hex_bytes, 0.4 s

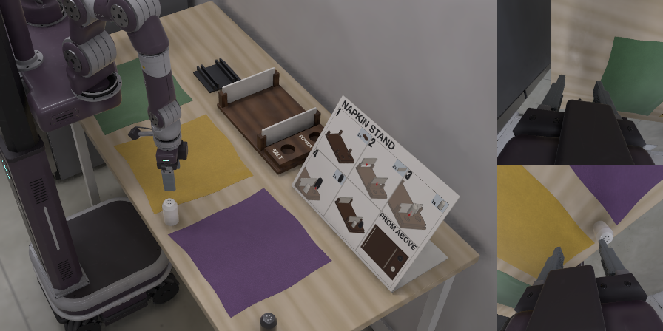R -199 1288 1210, 0 100 1, -7 1 -100, 69. L -459 1260 1923, 0 100 0, 53 0 -85, 56. Base. Camera 1404, 0 72 70, 100 0 0

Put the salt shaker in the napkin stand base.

743A4A80680D8098DC4457FD8057FD800800800679800800800
